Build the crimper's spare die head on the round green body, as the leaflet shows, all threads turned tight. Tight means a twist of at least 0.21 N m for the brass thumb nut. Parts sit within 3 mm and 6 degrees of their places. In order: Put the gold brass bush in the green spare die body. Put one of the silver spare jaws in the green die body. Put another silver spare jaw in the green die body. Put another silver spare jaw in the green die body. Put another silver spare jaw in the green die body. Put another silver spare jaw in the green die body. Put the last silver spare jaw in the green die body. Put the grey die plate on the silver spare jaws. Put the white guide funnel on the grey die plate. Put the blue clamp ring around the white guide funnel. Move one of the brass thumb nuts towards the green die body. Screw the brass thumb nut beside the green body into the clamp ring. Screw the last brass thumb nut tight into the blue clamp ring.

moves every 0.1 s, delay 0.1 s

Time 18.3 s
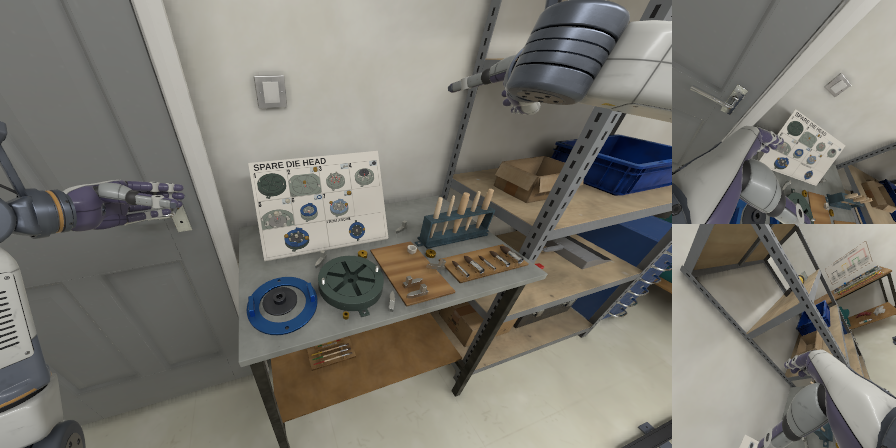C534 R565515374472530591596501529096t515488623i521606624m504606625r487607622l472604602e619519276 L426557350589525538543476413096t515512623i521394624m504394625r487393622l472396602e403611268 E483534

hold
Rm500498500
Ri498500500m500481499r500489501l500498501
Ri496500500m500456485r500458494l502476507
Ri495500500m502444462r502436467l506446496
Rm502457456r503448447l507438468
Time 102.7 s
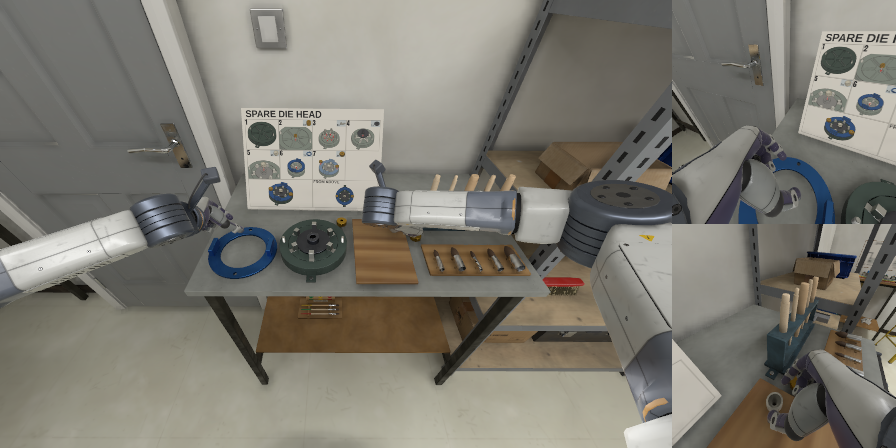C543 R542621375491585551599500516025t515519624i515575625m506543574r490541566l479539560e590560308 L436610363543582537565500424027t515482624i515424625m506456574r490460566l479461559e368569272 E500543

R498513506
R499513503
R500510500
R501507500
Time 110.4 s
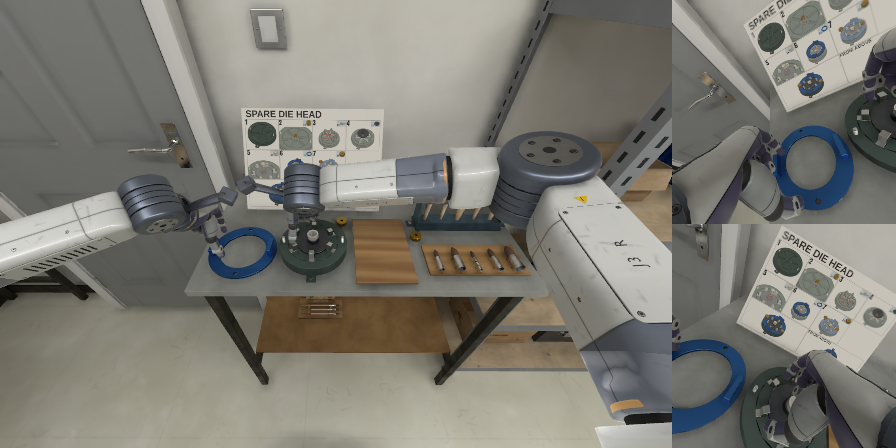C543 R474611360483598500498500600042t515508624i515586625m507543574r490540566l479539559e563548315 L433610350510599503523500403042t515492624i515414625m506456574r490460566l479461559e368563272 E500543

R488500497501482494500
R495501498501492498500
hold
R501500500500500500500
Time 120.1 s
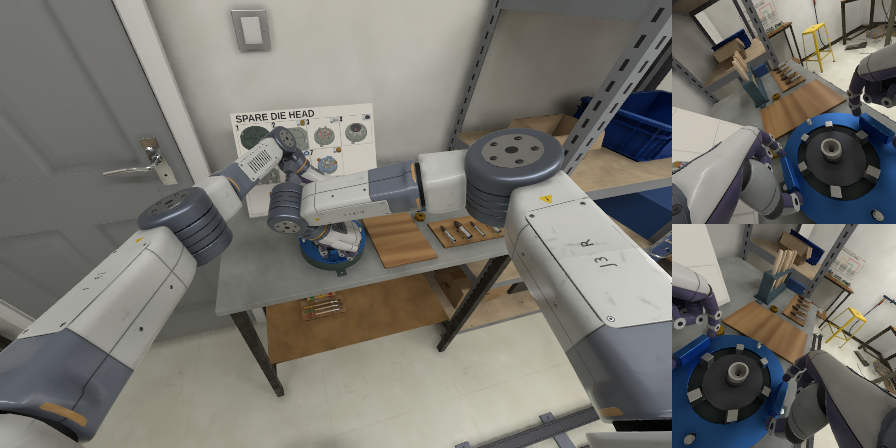C543 R502620349496599515597500524039t515510624i514583625m507544565r490542557l478541552e553547315 L493620386505598481403500477038t515490625i515417626m506456565r490458558l478459552e444568315 E500543

Ri500501500m500500506r500500504l500499504 Lm500500506l500501503
Rt500501500m500500505r500500502l500500503 Lm500500506r500500504l500500502
R500499500t500501500r500500502l500500502 L500498500r500500502
R501491500r500500502 L500487500r500500502l501500502
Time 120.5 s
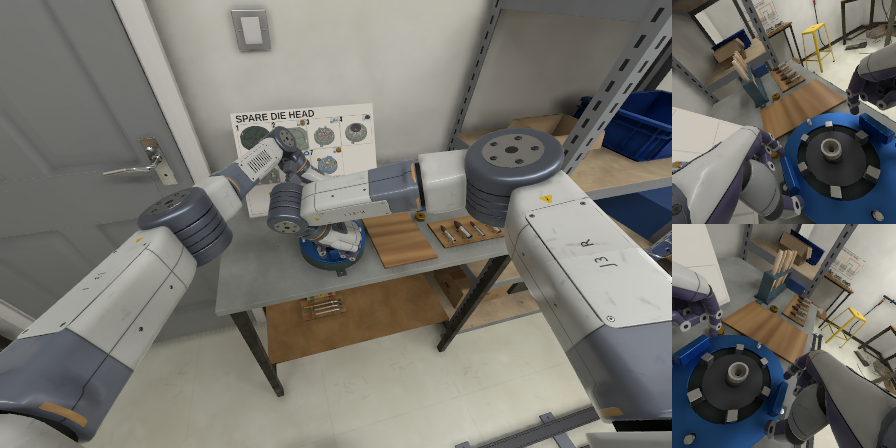C543 R502620349496599515597500524042t515508624i514586625m507543573r490541562l478540557e553547315 L493620386505598481403500477041t515492624i515415625m506456573r490459564l478460556e445568315 E500543

R504483502500501500500 L498475500500499501500
R513485509501504500500r500500502l501500501 L492468496502497501500r500500502l500500502
R523493515502506500500m500500501 L484467491503496501500
R530499521503509501500 L475471487504495501500
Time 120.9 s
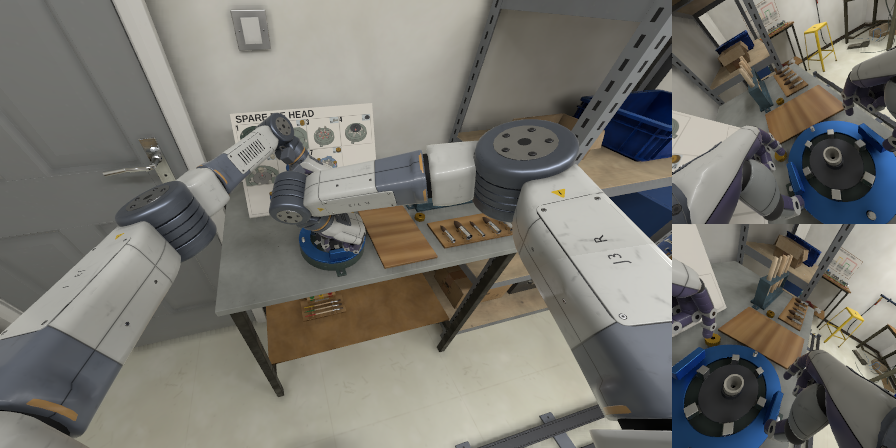C543 R505615351497599516598500520041t515508624i514586625m507543574r490541565l478539559e555544315 L491611385504598483403500475041t515492624i515415625m506456574r490459566l478460558e438566316 E500543

R535500524504511501500r500499501 L465479482505493501500e432497484
R540501527505513501500t500504500i500496500 L456486476506492502500l501501501e426498476
R545501529507516500500t500511500i500488500 L450492471507491502500e426499469
R548500532508519499500t500511500 L448496470507491502500e433499465
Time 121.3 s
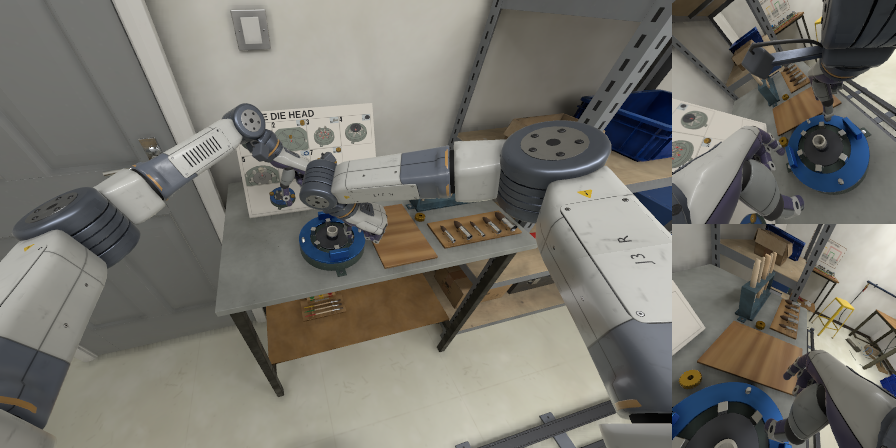C544 R520615361498597522600500505039t515510624i514584625m507543575r490540566l479540559e563544314 L476603378503600491406500465041t515492624i515415625m506456574r490459566l479461559e412564310 E500543

R549500534508520499500t500503500i501497500m500500499 L453500473505492502500
R549500535508521499500t501500500i500497500m499500500 L460500478504494502500
R550500535509521498500t500502500i500498500 L470500483502496502500
R549501534508520497500i500497500 L477500488502498501500
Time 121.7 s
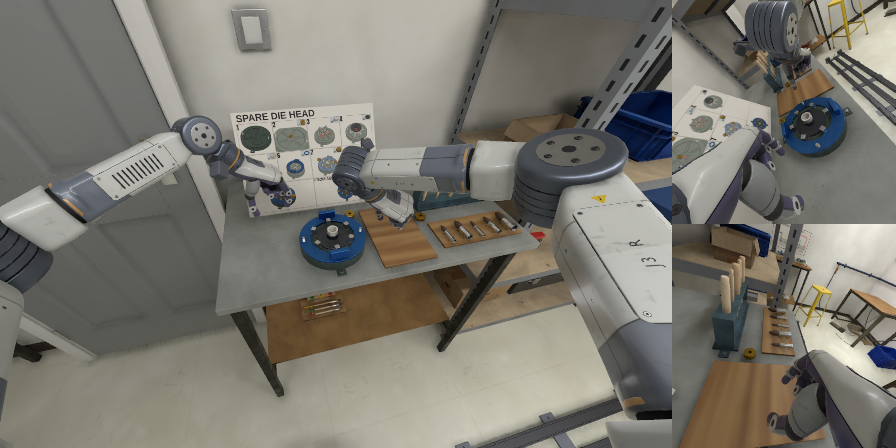C543 R540615375507594532597500477028t515516624i515576626m506543574r490540566l479540559e569546314 L458602369501600499410500456041t515492624i515415625m506456574r490459566l479461560e389564297 E500543

R546504532507517497500t500505499i501495499 L487501493
R541507529506515498500t500511498i501488498m501500497r500500497l500500498 L495501497500500500500
R533512524505512498500t500501500i500499500m501500500r501500500l500499501 L500500500
R525517518504509498500i499503501r500500501
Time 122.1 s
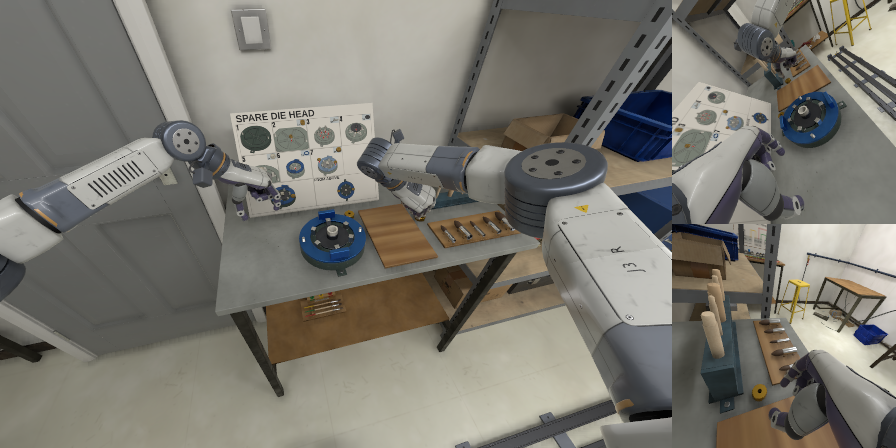C543 R558617387519591537589500455016t515525623i516567624m506543573r490540565l479540558e569551314 L454602366500600500411500454041t515492624i515415625m506456574r490459566l479461560e383564292 E500543

R515519511503506498500t500495501l500500501
R507518505502504499500
R502512502
Rl501500500
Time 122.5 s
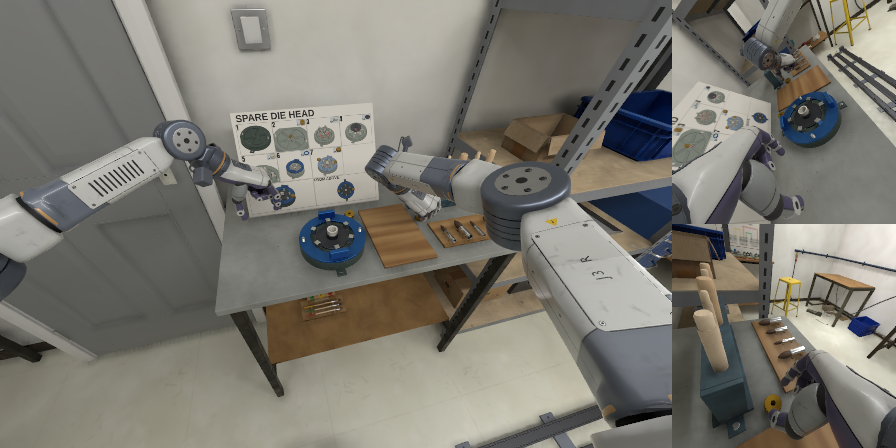C543 R564624391523589538585500448022t515521624i515573626m507543574r490540566l478539559e564558315 L454602366500600500411500454041t515492624i515415625m506456574r490459566l479461560e384564292 E500543

hold
hold
R501504503
R502509506
R501513505
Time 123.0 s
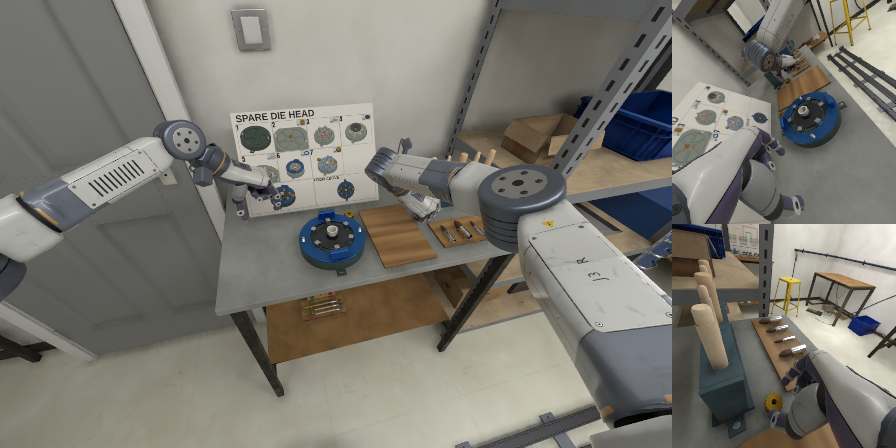C543 R564625392523589539585500448023t515521624i515573626m507543574r490540566l479539559e563560315 L454602366500600500411500454041t515492624i515415625m506456574r490459566l479461560e383564292 E500543

R500513502
R500510500
R501506500
R500503500
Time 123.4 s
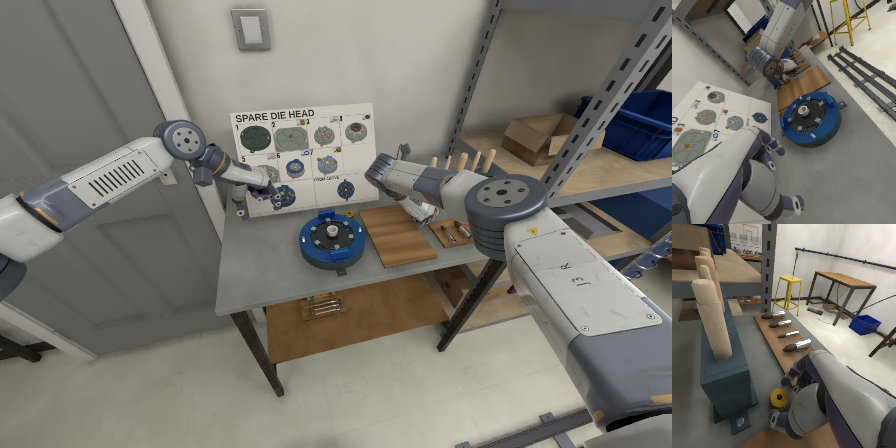C543 R564629393523589539585500448023t515521624i515573626m507543574r490540566l479539559e560563315 L454602366500600500411500454041t515492624i515415625m506456574r490459566l479461560e384564292 E500543

hold
hold
Rt500505500i500493500
R500500500
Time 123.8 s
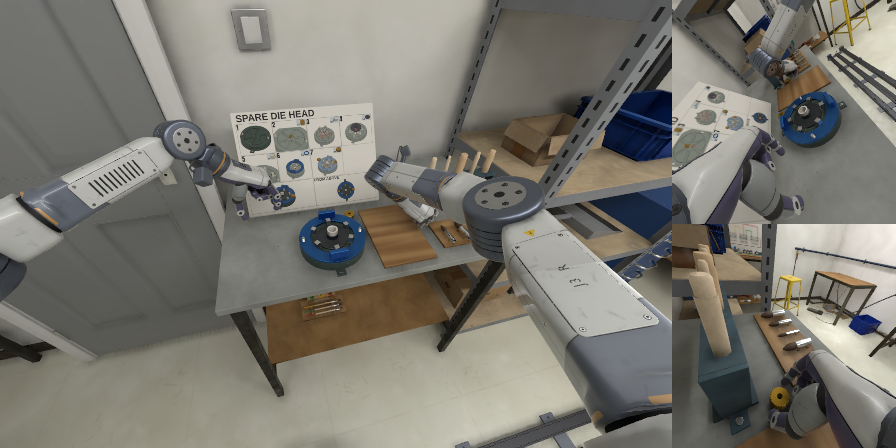C543 R564630393523589539585500448022t515521624i515573626m507543574r490540566l479539559e560564315 L454602366500600500411500454041t515492624i515415625m506456574r490459566l479461560e384564292 E500543

Ri500493500
Rt500504500i501493500
Rt500503500i501495499r500500499
Rt500508498i501490497m500500498r500500498l500500499
Rt501514496i502486495m500500497r500500497l500500497
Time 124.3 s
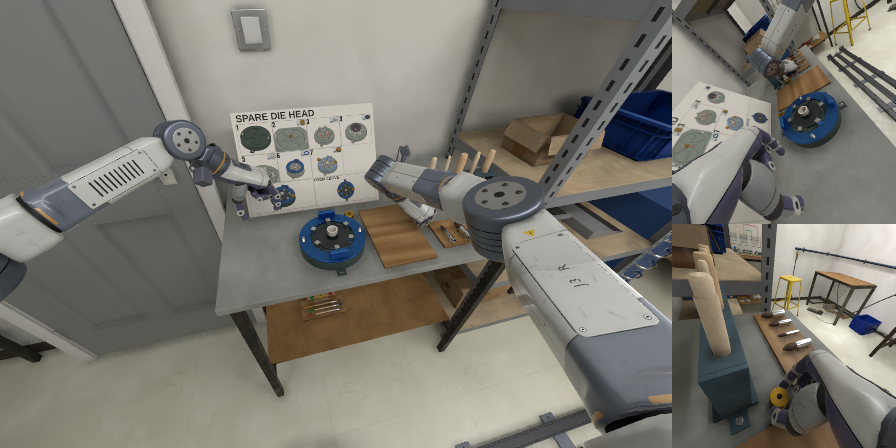C543 R564630393523589539585500448015t515524625i515566626m507543574r490540566l479539559e560564315 L454602366500600500411500454041t515492624i515415625m506456574r490459566l479461560e383564292 E500543

Rt501515496i502486495m500500497r500500497
Rt501516496i502485496m500500497r500500497
Rm500500497r500500497l501501498
Rm500500497r500500497l501501498
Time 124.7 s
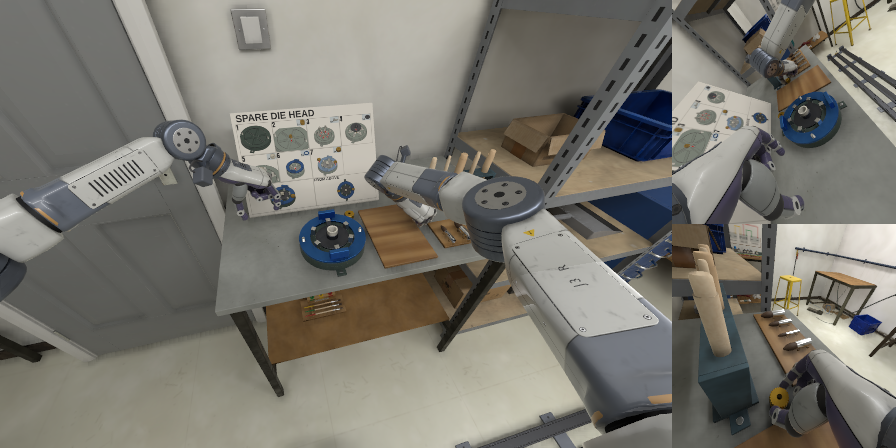C543 R564630393523589539585500448014t515525624i515565625m507543571r490540563l479539557e560564315 L454602366500600500411500454041t515492624i515415625m506456574r490459566l479461560e383564292 E500543

Rm500500497r500500497l501501498
Rm500500497r500500497l500500498
R499499500
R496492498m500500497r500501497l500500498
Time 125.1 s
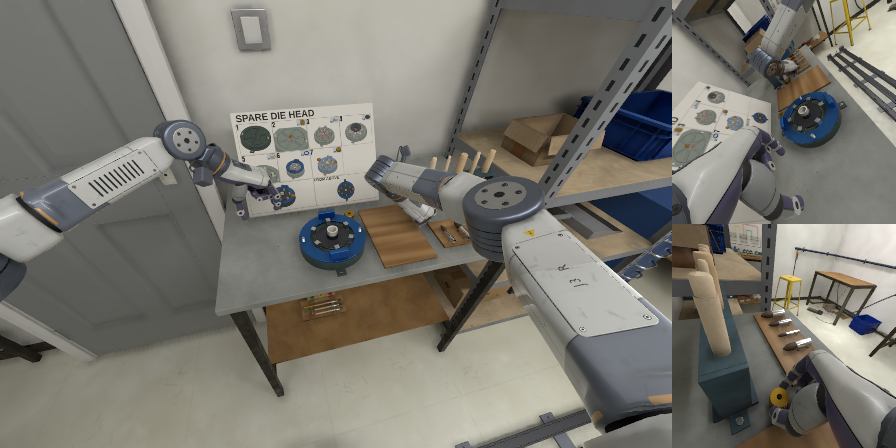C543 R564630393523589539585500448014t515525624i515565626m507543567r490540559l479540554e560564315 L454602366500600500411500454041t515492624i515415625m506456574r490459566l479461560e383564292 E500543

R489486496
R476486490
R462492484t502516496m500501498r500501499l500501499
R453497480
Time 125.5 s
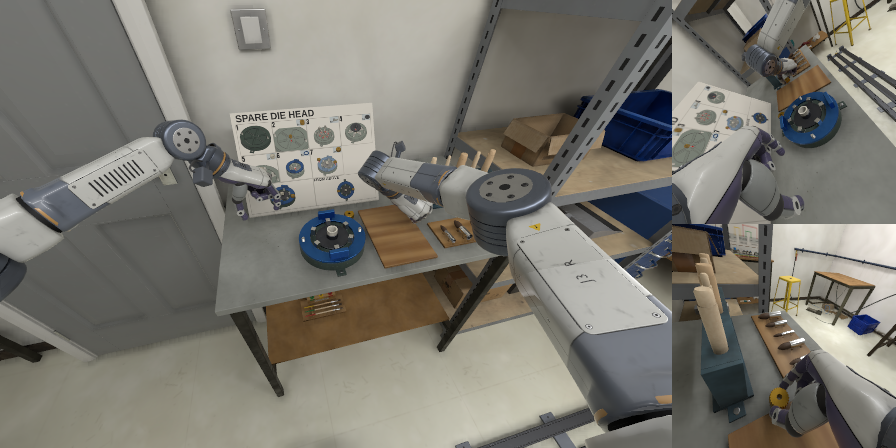C543 R558626390523589539585500448014t515525624i515565626m507543564r490541557l479540552e560561315 L454602366500600500411500454041t515492624i515415625m506456574r490459566l479461560e383564292 E500543

R451500480
R457501482m499501500r499502499l500501499
R465502485500501500500
R477505489
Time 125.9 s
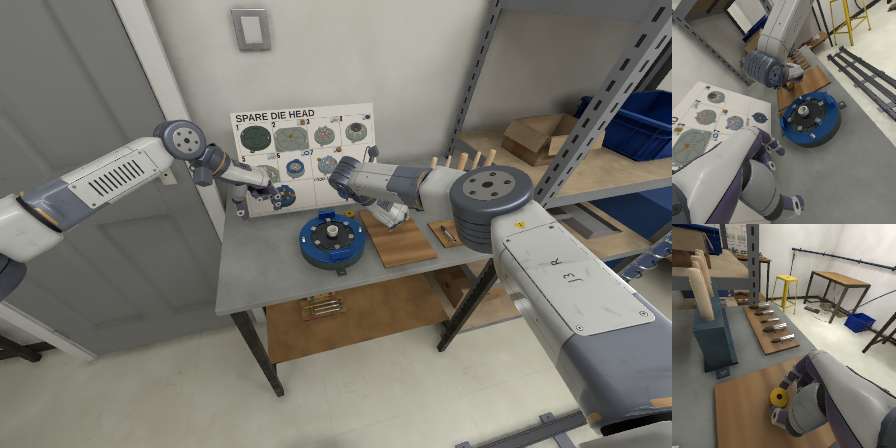C543 R540626383524589539585500448015t515525624i515565626m507545563r490542556l478542551e554560315 L454602366500600500411500454041t515492624i515415625m506456574r490459566l479461560e384564292 E500543

R486508494
R494507498
hold
R500500500
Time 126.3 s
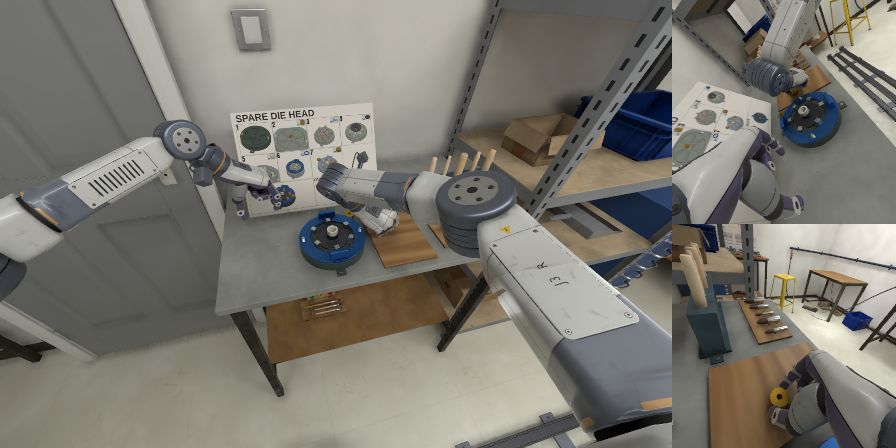C543 R535628381524589539585500447015t515525624i515565626m506545563r490543556l478542551e549562315 L454602366500600500411500454041t515492624i515415625m506456574r490459566l479461560e384564292 E500543

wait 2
Rt500508498i501492498
Rt499500500i500499500
Rt500498500i500502500
Rt500496500i500504500
Rt500493500i500510500m500500502r500499502l500499501
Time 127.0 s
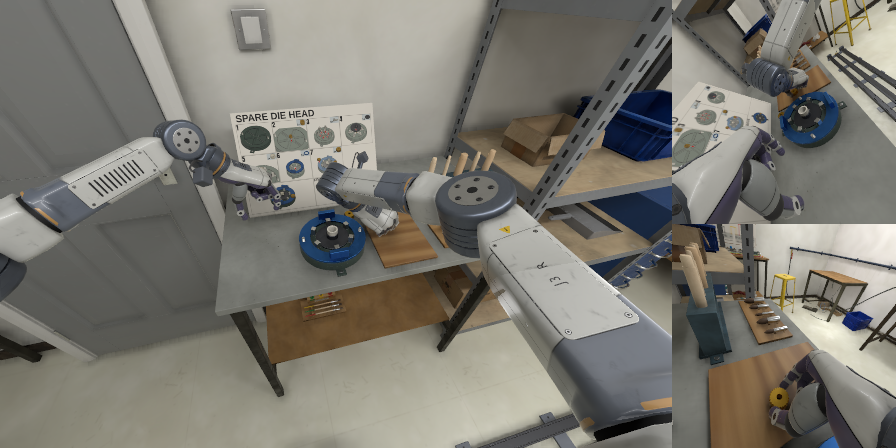C543 R535628381524589539585500447017t515524624i515566626m506545563r490543556l478542551e549562315 L454602366500600500411500454041t515492624i515415625m506456574r490459566l479461560e383564292 E500543

Rt500493500m500499506r501497503l501497503
Rt500498500i500505499m500500506r500498506l500499504
Rt500501500m500500506r500499504l501498504
R500494500500498500500m500500505r500500503l501499506
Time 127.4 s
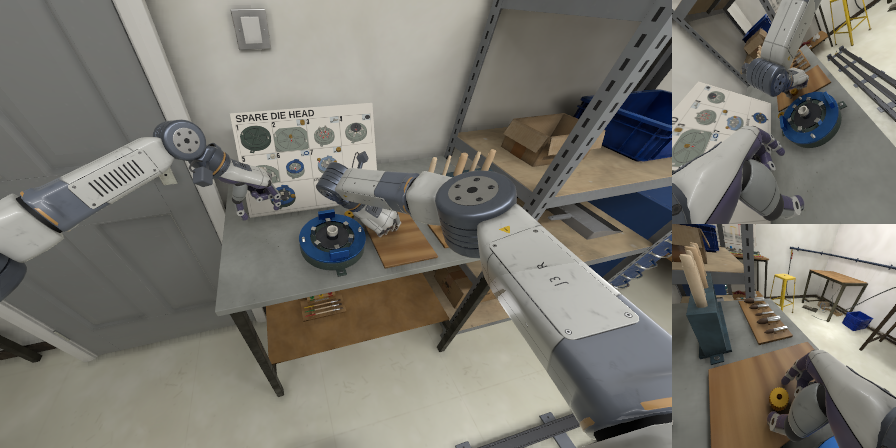C543 R535628381524589539585500447028t515517624i515575626m506544568r490540559l478540553e549562315 L454602366500600500411500454041t515492624i515415625m506456574r490459566l479461560e383564292 E500543

R501483499501495499500m500499504r500500502
R502471499502487499500t500498500i500502500m500499503r500500502
R502462496503476498500r500500502
R503458492505467498500m500500501r500500502
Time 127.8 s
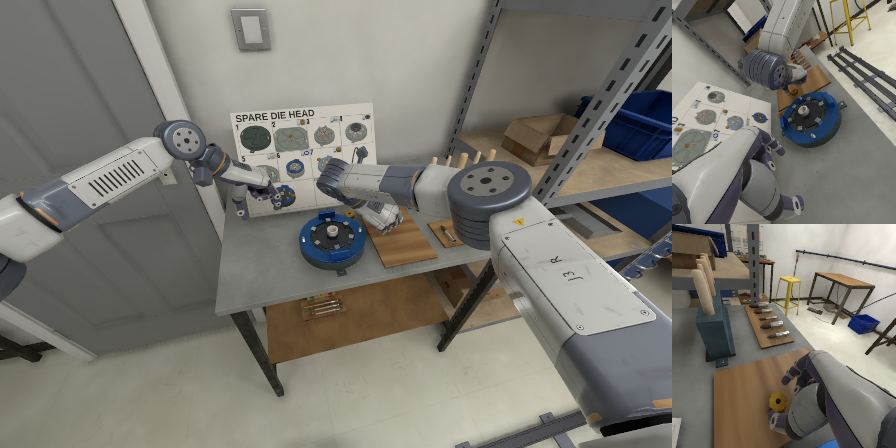C544 R535622381521588542589500454026t515519624i515575625m506544573r490540563l479539559e554557315 L454602366500600500411500454041t515492624i515415625m506456574r490459566l479461560e384564292 E500543

R502459486506463499500r500500502
R501468479506463500500r500500502
R500482471505467500500
R498493469503473500500
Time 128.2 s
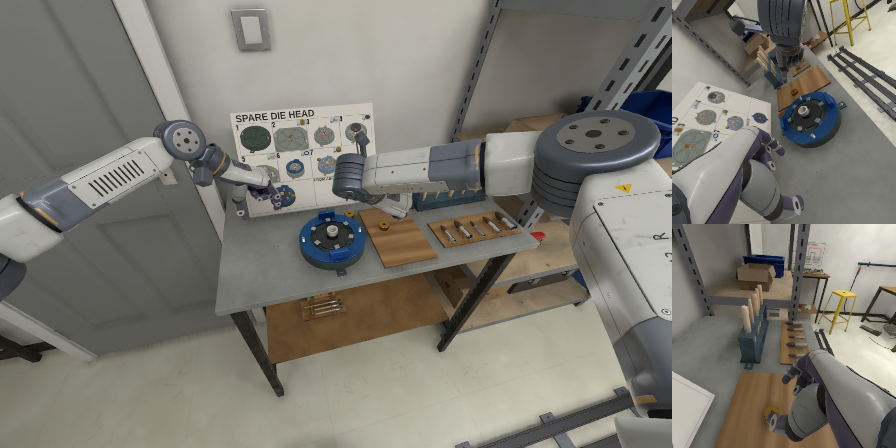C543 R535607376500584554600500500028t515517624i515577625m506544574r490540565l479539559e575539312 L454602366500600500411500454041t515492624i515415625m506456574r490459566l479461560e383564292 E500543

R498498472502481501500
R498500482501489501500
hold
hold
